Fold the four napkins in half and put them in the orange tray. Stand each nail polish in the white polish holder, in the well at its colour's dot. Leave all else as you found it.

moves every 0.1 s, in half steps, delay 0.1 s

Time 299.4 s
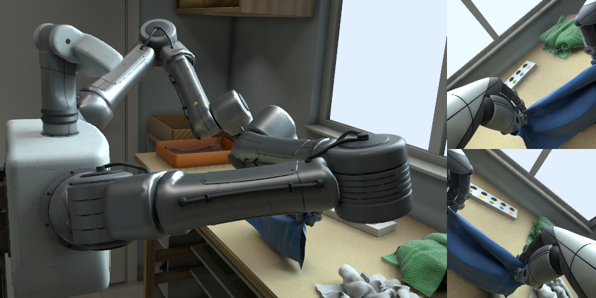C515 R549599496500600500593500538000t517542635i526556636m506554636r489551632e547546399 L532599539500600500408500462000t519446632i524431634m506438636r489437632e454514592

R498460500t503523491 L498460500t501487494e484482494
R498460498t503523491 L498460500t501487494e486482494
R498460498t503523491 L498460498t501487494e486484494
R498464500t503523491 L498466498t501487494e490486494
R498472500t503523491 L498474500t501487494e492490496
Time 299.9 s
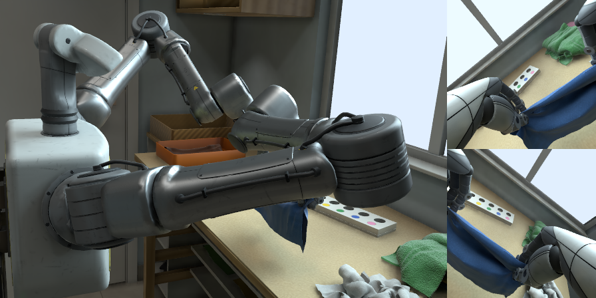C515 R549589496500600500593500537000t517542635i526556636m506554636r489551632e545539398 L532589539500600500408500462000t519446632i524431634m506438636r489437632e450509591

R500478500t503523491 L500480500t501487494
R500486498t503523491 L498484500t501487494
Rt503523491 Lt501487494
Rt503523491 Lt501487494
R498498500t503523491 Lt501487494
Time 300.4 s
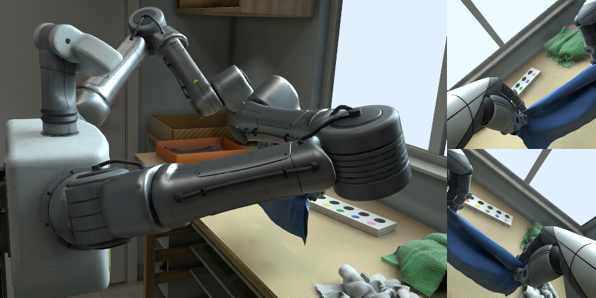C515 R549585496500600500593500538000t517542635i526556636m506554636r489551632e544537398 L532585539500600500408500462000t519446632i524431634m506438636r489437632e448507590

Rt503523491 Lt501487494
Rt503523491 Lt501487494
Rt503523491 Lt501487494
Rt503523491 Lt501487494
R500498498500498500500t503523491 L498498498500498500500t501487494
R504496496500494500500t503523491 L498496494500496500500t501487494
R512494494500490500500t503523491 L496494488500490500500t501487494
R518494492502486500500t503523491 L494492480500486498500t501487494
R524492490502482500500t503523491 L494492476500482498500t501487494
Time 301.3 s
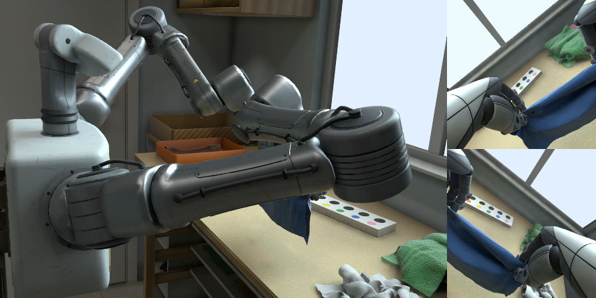C515 R551585495500600500591500542000t517542635i526556636m506554636r489551632e544538395 L532585538500600500410500457000t519446632i524431634m506438636r489437632e449505587

R528490488500480500500t503523491 L494490472500480500500t501487494
R528488490500478500500t503523491 L496490470500478502500t501487494
R528490490500478500500t503523491e492504472 L496488470500478500500t501487494
R528488492500478500500t503523491 L496488470500478500500t501487494
R528486492502478500500t503523491 L494488468502478500500t501487494
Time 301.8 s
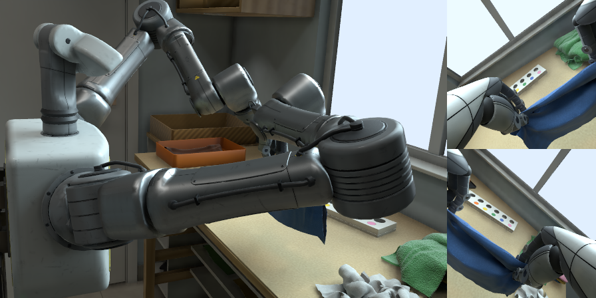C515 R558583493499600500581501558000t517542635i526556636m506554636r489551632e542539388 L531583530500600500419500442000t519446632i524431634m506439636r489437632e455500578

R526486494502476500500t503523491 L496488468502476500500t501487494e524478448
R526488494500476498500t503523491 L498486466500476500500t501487494e520478446
R526488494500478498500t503523491 L498488466500478500500t501487494
R526492496500478500500t503523491 L496492468500478500500t501487494
R524494496500478500500t503523491 L498494468500478500500t501487494
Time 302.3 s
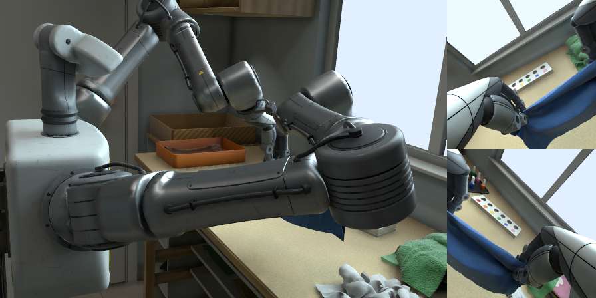C515 R566580491500600500568500574000t517543635i526556636m506554636r489551632e541541383 L531580522500600500433500426000t519446632i524431634m506439636r489437632e460495565

R522496498500478500500t503523491 L500496466500478500500t501487494
R522496498502478500500t503523491 L500498464500478500500t501487494
R522498498502478500500t503523491 L500498464500478500500t501487494
R522498498500478500500t503523491 L500498464500478500500t501487494
R520498500500478498500t503523491 L502498464500478500500t501487494
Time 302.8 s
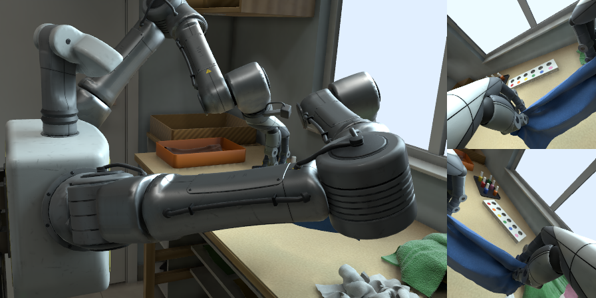C515 R572580490499600500551500586000t517543635i526556636m506554636r489551632e541543383 L532580512500600500449500414000t519446632i524431634m506439636r489437632e465493552

R520498502500478498500t503523491 L504498466500478500500t501487494
R518498502500478500500t503523491 L504498464500478500500t501487494
R518498500500478500500t503523491 L504498464500478500500t501487494
R516498500500476500500t503523491 L504498462500478500500t501487494
R514496502500478500500t503523491 L506498466500478500500t501487494
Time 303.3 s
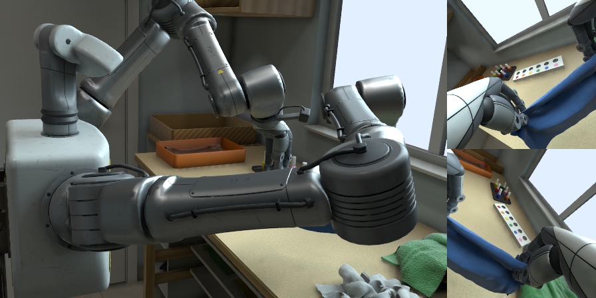C515 R578580490499600500533500594000t517543635i526556636m506554636r489551632e542545384 L533580503500600500467500406000t519446632i524431634m506439636r489437632e471494538

R512498502500482500500t503522491e506502514 L506498470500480500500t501487494
R510498502500486500500t503522491 L504500476500486500500t501487494
R506498502500490498500t503523491 L500500482500490500500t501487494
R502498502500494498500t503522491 L500498490500492498500t501487494
Rt503522491 Lt501487494
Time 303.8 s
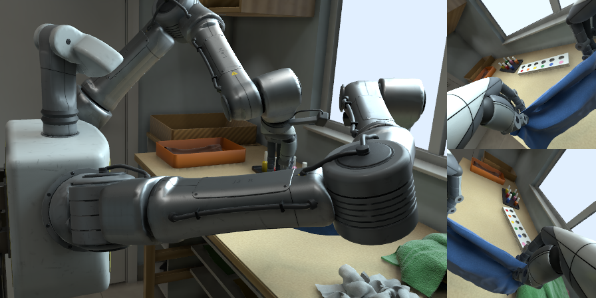C515 R581580490500600500520500598000t517543635i526556636m506554636r489551632e543546387 L535580496499600500481500402000t519446632i524431634m506439636r489437632e474495530

R498496502500498500500t503522491 L496498500500500500500t501487494
Rt503522491 Lt501487494
Rt503522491 Lt501487494
R498498500t503522491 Lt501487494
Rt503522491 Lt501487494
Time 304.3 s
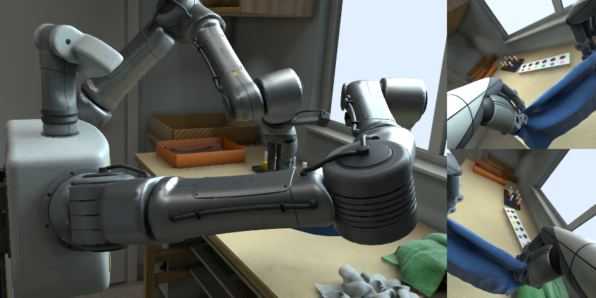C515 R581580491500600500518500598000t517543635i526556636m506554636r489551632e543546387 L535580496500600501481500402000t519446632i524431634m506439636r489437632e474495530

Rt503522491 L496498502t501487494
Rt503522491 Lt501487494
Rt503522491 Lt501487494
Rt503522491 Lt501487494
Rt503522491 Lt501487494
Rt503522491 Lt501487494
Rt503522491 Lt501487494
Rt503522491 Lt501487494
Rt503522491 Lt501487494
Rt503522491 Lt501487494 B502506505
Rt503523491 Lt501487494 B506515513
Rt503523491 Lt501487494 B510527522
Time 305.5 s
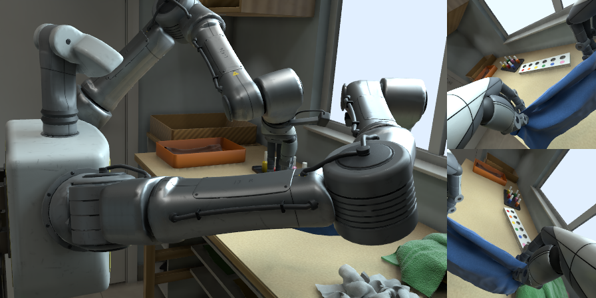C515 R581580492500600501518499598000t517543635i526556636m506554636r489551632e545546392 L534580497500600501482501402000t519446632i524431634m506439636r489437632e472495534

Rt503522491 Lt501487494 B514537531
Rt503522491 Lt501487494 B517547539
Rt503522491 Lt501487494 B520555545
Rt503522491 Lt501487494 B521561550
Rt503522491 Lt501487494 B522565554
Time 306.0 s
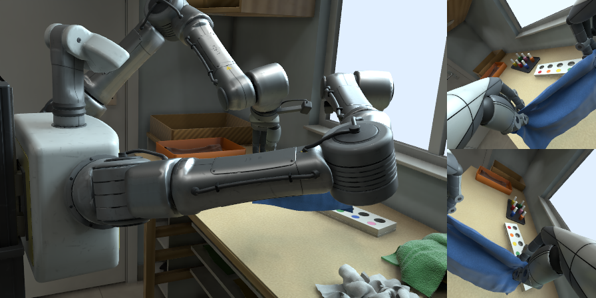C515 R574580539500600500505500600000t517543635i526556636m506554636r489551632e551546437 L527580538499600501495501400000t519446632i524431634m506439636r489437632e459495568

Rt503522491 Lt501487494 B522566555
Rt503522491 Lt501487494 B522565555
Rt503522491 Lt501487494 B522562552
Rt503522491 Lt501487494 B520558549
Rt503522491 Lt501487494 B518552543
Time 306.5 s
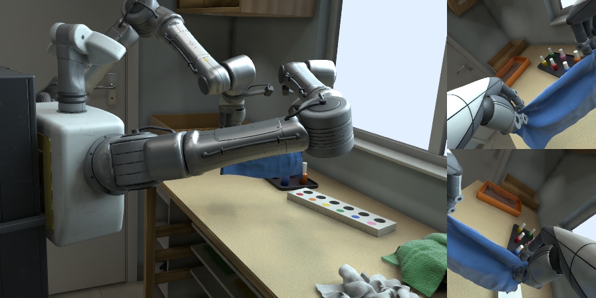C515 R552580603500600500486500599000t517543635i526556636m506554636r489551632e549546497 L506580593499600500514500401000t519446632i524431634m506439636r489437632e435495609

Rt503522491 Lt501487494 B515543536
Rt503522491 Lt501487494 B512533528
Rt503522491 Lt501487494 B508521519
Rt503522491 Lt501487494 B505510509
Rt503522491 Lt501487494 B507506508
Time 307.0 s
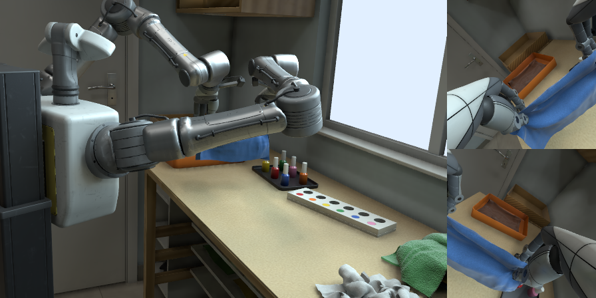C515 R535580635500600499476501597000t517543635i526556636m506554636r489551632e545546524 L491580621500600500524500403000t519446632i524430634m506439636r489437632e421495625

Rt503522491 Lt501487494 B516511517
Rt503522491 Lt501487494 B528521530
Rt503522491 Lt501487494 B539529541
Rt503522491 Lt501487494 B545534547
Rt503522491 Lt501487494 B545534548
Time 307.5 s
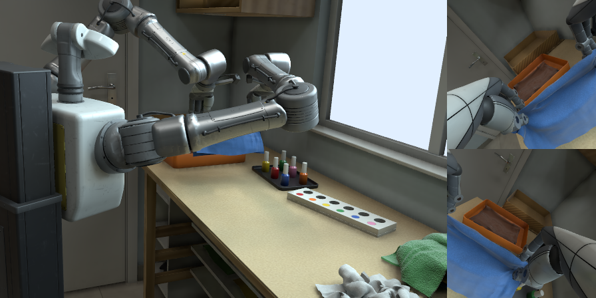C515 R528580658499600500468500595000t517543635i526556636m506554636r489551632e546546551 L485580640499600501532501405000t519446632i524430634m506439636r489437632e415496641

Rt503522491 Lt501487494 B539530543
Rt503522491 Lt501487494 B529522533
Rt502522491 Lt501487494 B517513519
Rt502522491 Lt501487494
Rt502522491 Lt501487494
